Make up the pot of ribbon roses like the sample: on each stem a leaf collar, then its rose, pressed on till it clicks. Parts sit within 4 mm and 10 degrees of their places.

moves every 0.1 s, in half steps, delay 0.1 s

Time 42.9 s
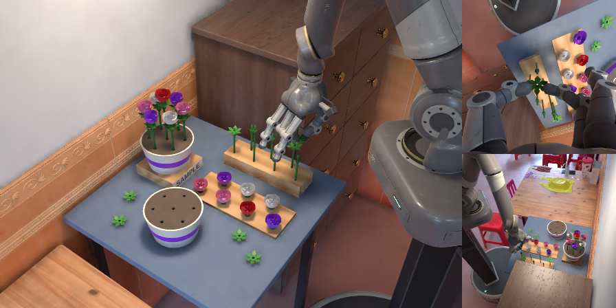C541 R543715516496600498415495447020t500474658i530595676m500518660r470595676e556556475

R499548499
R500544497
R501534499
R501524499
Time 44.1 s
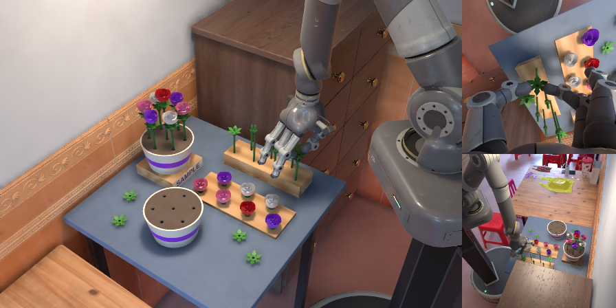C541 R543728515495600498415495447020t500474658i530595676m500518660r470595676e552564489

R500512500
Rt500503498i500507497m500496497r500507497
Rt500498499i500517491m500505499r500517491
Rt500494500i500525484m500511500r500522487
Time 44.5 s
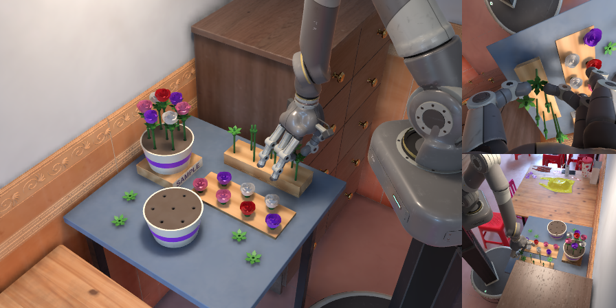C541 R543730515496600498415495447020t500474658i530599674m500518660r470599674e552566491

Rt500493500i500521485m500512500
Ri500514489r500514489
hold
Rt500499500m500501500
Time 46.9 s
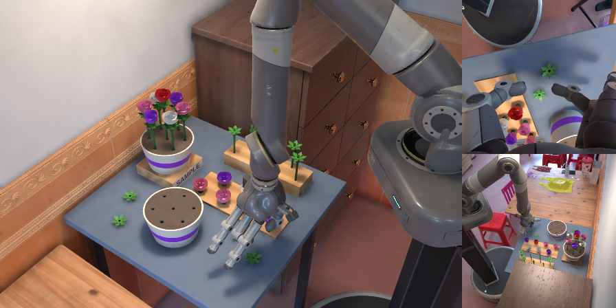C541 R514748459497600498424496435045t500465657i530625657m500533660r470624657e527581479

R487516474499498501500
R493506490
hold
hold
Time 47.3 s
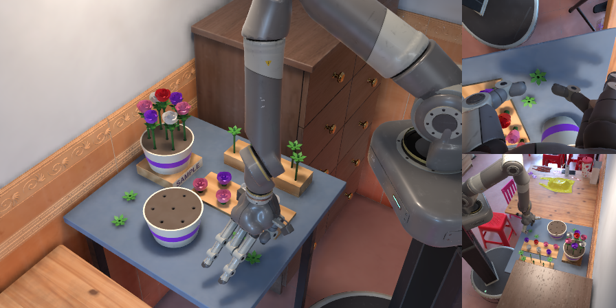C541 R512751454496600497425495434045t500465657i530625657m500533660r470624657e523586477

R500508500
R497520500
R497532500
R497540500
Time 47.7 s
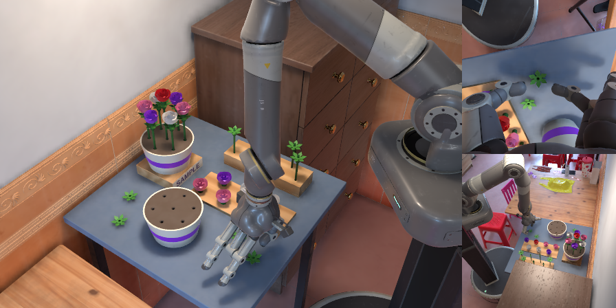C541 R512754454496600497425495434045t500465657i530625657m500533660r470624657e522588479

R499534499
R500524500
hold
hold
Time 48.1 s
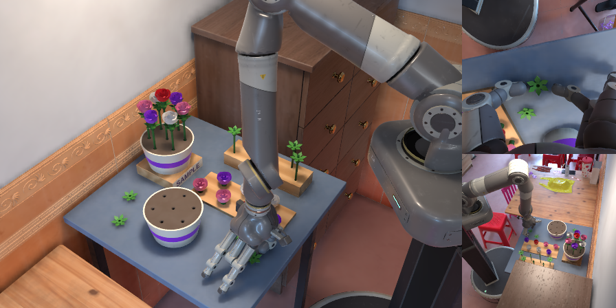C541 R511761454496600497425495434045t500465657i530625657m500533660r470624657e519596483

R500500500
Rt500502500m500496500
Rt500510500m500488500
Rt500512500
Rt500512500m500488500
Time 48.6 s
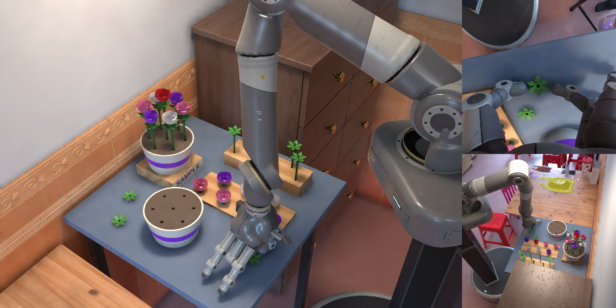C541 R511761454496600497425495434038t500467658i530625657m500529660r470624657e519597484

Rt500509500m500494500
Rt500496500m500499500
Rt500497499i500498502m500496498r500498502
Rt500497498i500495505r500494505
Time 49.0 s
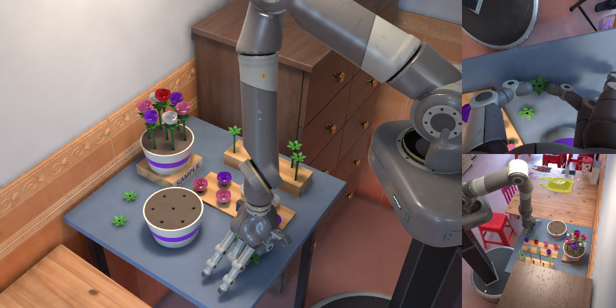C541 R511760454496600497425495433023t500476658i530625657m500522660r470624657e519596484

Rt500502499i500493506m500494498r500493506
Ri500494505r500494505
Ri500495504r500493505
Ri500495504
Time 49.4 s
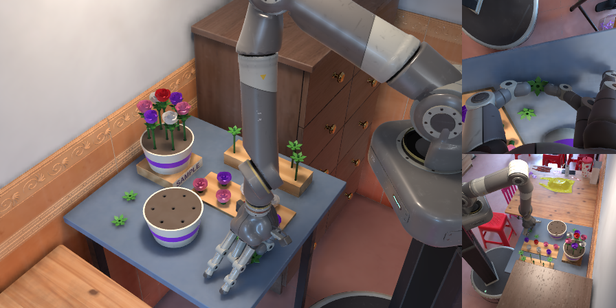C541 R511761454496600497425495434023t500473657i530619662m500519659r470618663e519597484

Rr500496503
R500500500i500497502r500495503
R500490500e506490503
R501476501
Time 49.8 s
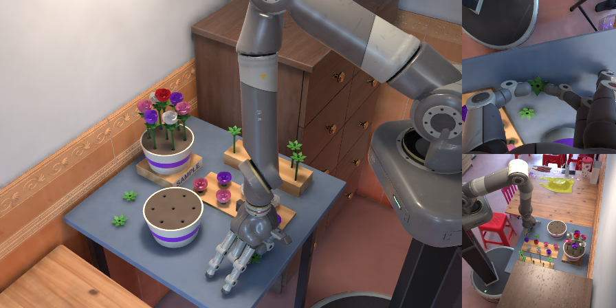C541 R511760454496600497425495434021t500474657i530614666m500519659r470612667e519596484

R503450509i500498501r500499501
R505430520500496500500i500497502
R512424546500492500500
R519426573499490499500i500497502
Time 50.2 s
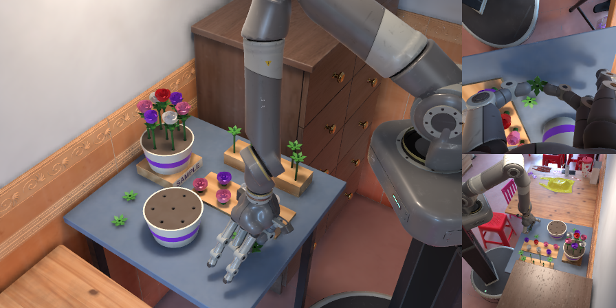C541 R512750456496600497426495433021t500474658i530611667m500518659r470609669e524585478

R522436594499488499500
R523446604500486500500
R529452610501484499500
R530452614501484499500
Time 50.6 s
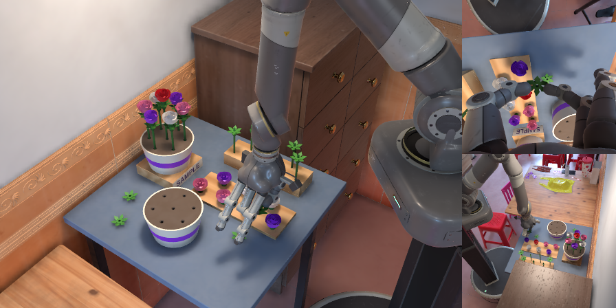C541 R516735475496600496433494426021t500474658i530609669m500518659r470608669e534569469

R527452611501486499500
R529452610501486499500
R529454610501486499500
R526454607501486499500e523490519
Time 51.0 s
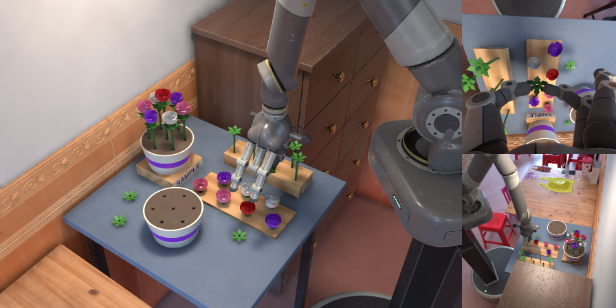C541 R523724500496600495442494418021t500474658i530609669m500518659r470608669e543563472

R522460594501486499500e516496515
R517466577501490499500
R514476556501494499500
R509486533501496499500
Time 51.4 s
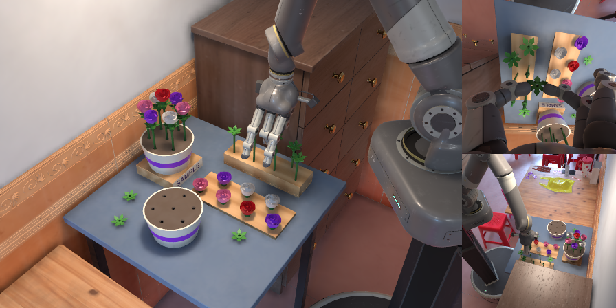C541 R527715521497600495451494413021t500474658i530609669m500518659r470608669e548561477

R505494514
hold
hold
hold
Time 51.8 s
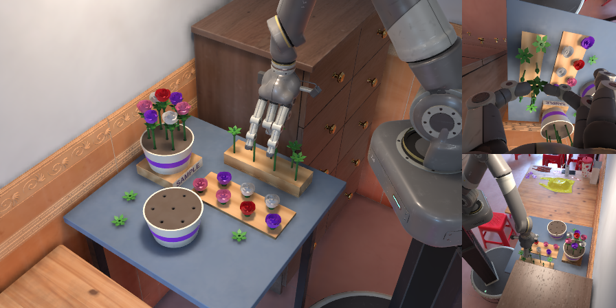C541 R529713526498600496452495412021t500474658i530609669m500518659r470608669e549561478

hold
R499500499
hold
R497500500
hold
R500500500
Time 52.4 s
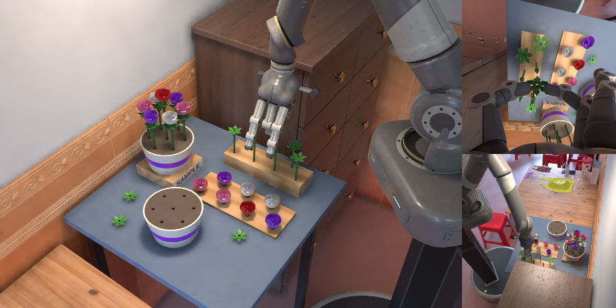C541 R528713526498600496452495412021t500474658i530609669m500518659r470608669e549561478

hold
R500504500
R500514500
R501528499
R500546497
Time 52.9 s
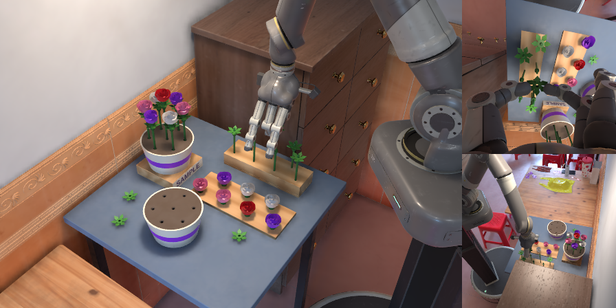C541 R528715526498600496452495412021t500474658i530609669m500518659r470608669e548562479

R500552497
R500542500
R500530500
R501520499
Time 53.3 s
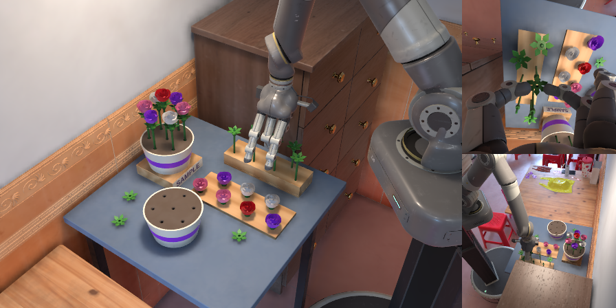C541 R528725525498600496452495412021t500474658i530609669m500518659r470608669e544568485

R501512499
hold
R500500500
hold
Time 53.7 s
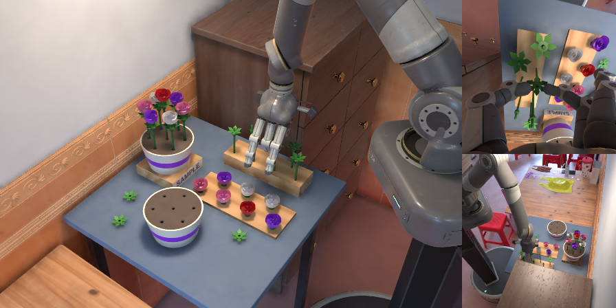C541 R529728525498600496452495412021t500474658i530609669m500518659r470608669e543570487

hold
hold
R500506500
R500512500
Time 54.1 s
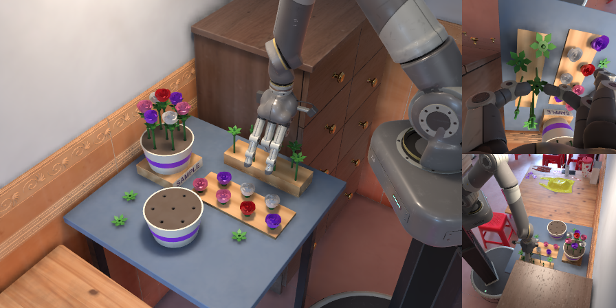C541 R529728525498600496452495412021t500474658i530609669m500518659r470608669e544569487

R500514500
R500512500
Rt500500499i500504497m500500499r500504497
Rt500497500i500511492m500507500r500511492
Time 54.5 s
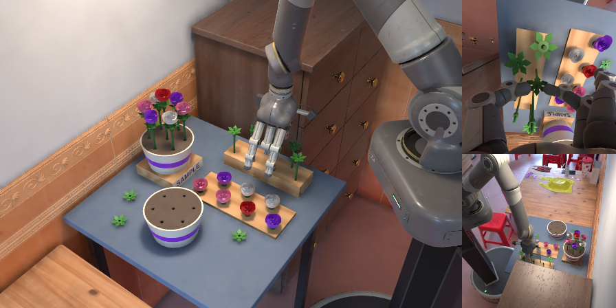C541 R528730525498600496452495412021t500474658i530609669m500518659r470608669e543571489

Rt500494500i500515489m500511501r500514489
Ri500512491m500511501r500512490
Rr500507494
hold
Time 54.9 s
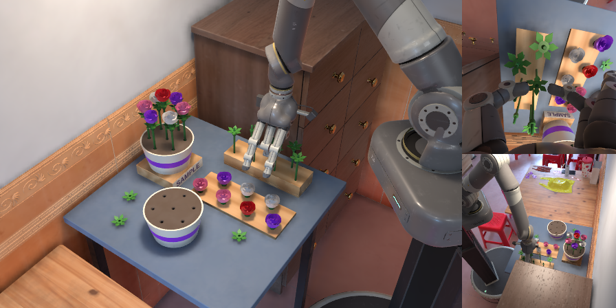C541 R529730525498600496452495412035t500469658i530623659m500527660r470621660e543571489

Ri500501499m500501500
R500498500t500497500m500502500
R500490500m500503500
R500478500
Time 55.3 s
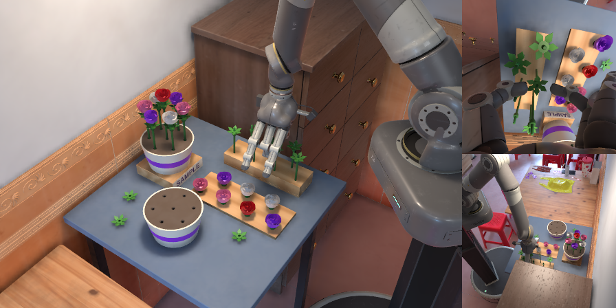C541 R528730525498600496452495412040t500467657i530623658m500531660r470625657e543571489

R500456497500498500500
R496442490500494500500
R482450463500480500500
R466472434500466500500
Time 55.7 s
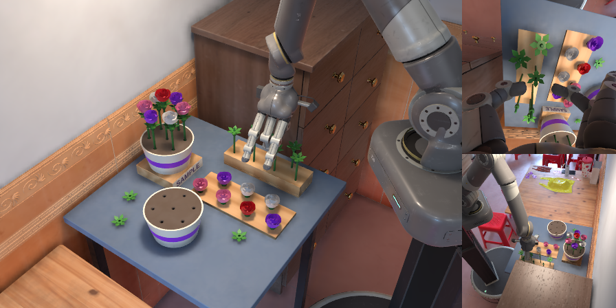C541 R528722524497600496454495411044t500466657i530623658m500533660r470625657e546565483

R458510416499458499500
R456542412499454499500
R458556411500452500500e465526500
R458556411500452500500e466530507
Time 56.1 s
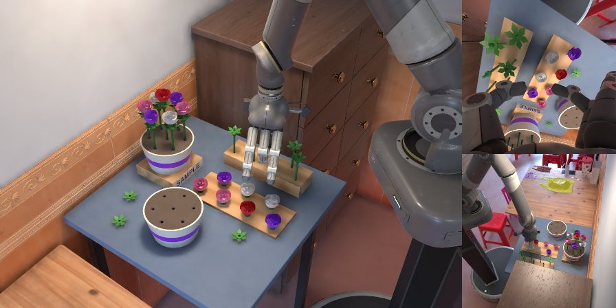C541 R520722507499600495483495402044t500465657i530623658m500533660r470625657e544564476

R457554409499452501500
R455554411499452501500
R455554411500454500500
R461554416500458500500
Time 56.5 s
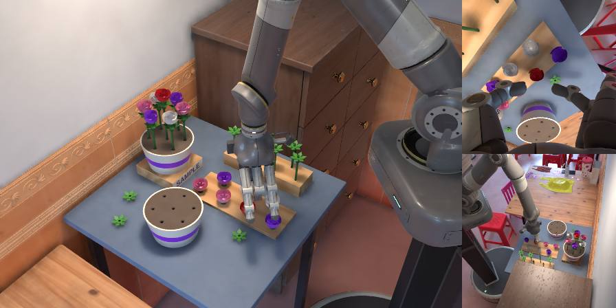C541 R510735487501600495521495402044t500465657i530623658m500533660r470625657e534572475

R468554437499468501500
R480552458499478501500
R489540480500488503500
R497526494
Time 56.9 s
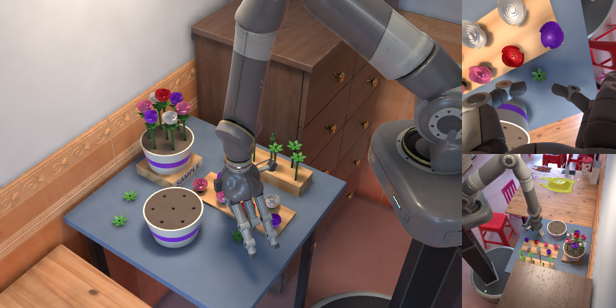C541 R503747473503600495545495411044t500465657i530623658m500533660r470625657e523582469

R500512500
hold
hold
hold
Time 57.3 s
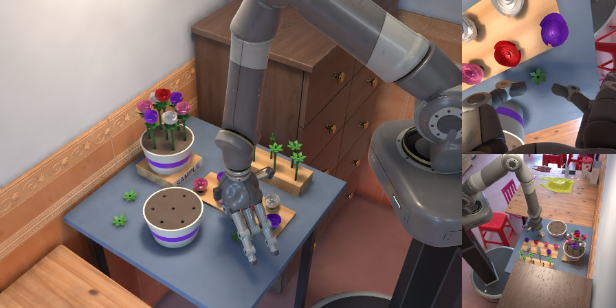C541 R503751472502600496547495412044t500465657i530623658m500533660r470625657e521585469

hold
hold
R501498501
hold
hold
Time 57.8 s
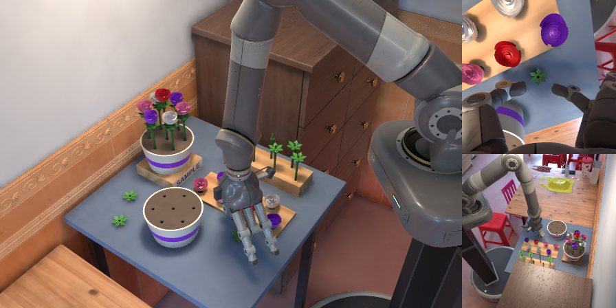C541 R503751472502600496547495412044t500465657i530623658m500533660r470625657e521585470

hold
R501510499
R501520499
R499532499
R499540499
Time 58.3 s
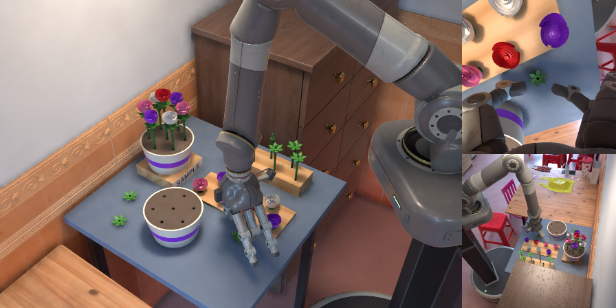C541 R503753472502600496547495412044t500465657i530623658m500533660r470625657e520587470

R501536499
R501524501
R501510501
hold
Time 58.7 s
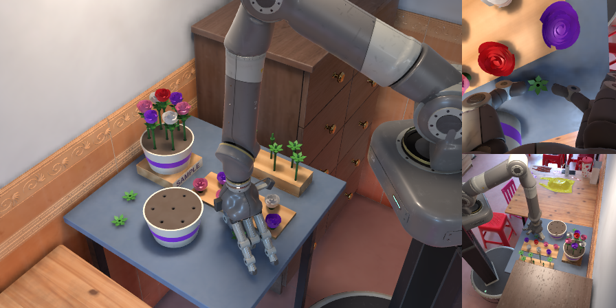C541 R503760472502600496547495412044t500465657i530623658m500533660r470625657e516593472

hold
Rt500506500m500496500
R500500500t500514500m500488500
Rm500488500
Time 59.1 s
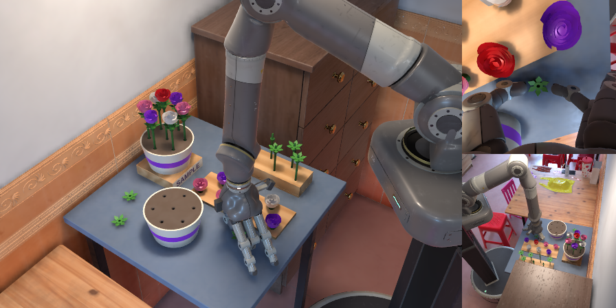C541 R503760472502600496547495412040t500468657i530623658m500531660r470625657e516594472

Rt500510500m500488500
Rt500507500m500495500
Rt500495500i500501499m500498499r500499501
Rt500496498i500498501m500496497r500495504
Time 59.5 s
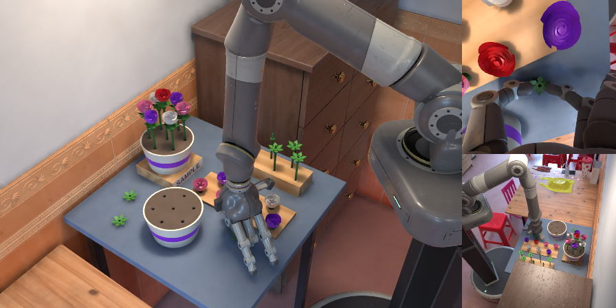C541 R503760472502600496547495412021t500478658i530623658m500523661r470625657e516593472

Ri500496503r500493506
Rt500502499i500496503m500494498r500492506
Ri500499501r500493506
Ri500501499m500496500r500493505
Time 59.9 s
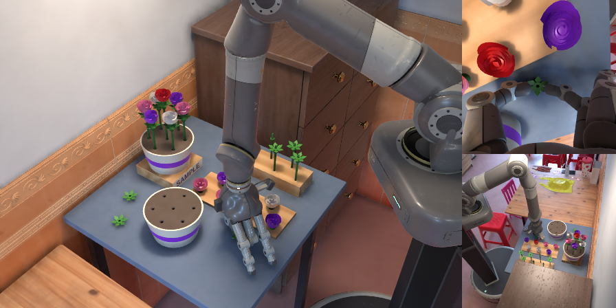C541 R503760472502600496547495412022t500474657i530614666m500519659r470617663e516594472

Rm500496499r500493505
Rm500495498
R500500500t500503499i500496503m500494498r500495503
R500490500t500504499i500493505m500493497r500494504
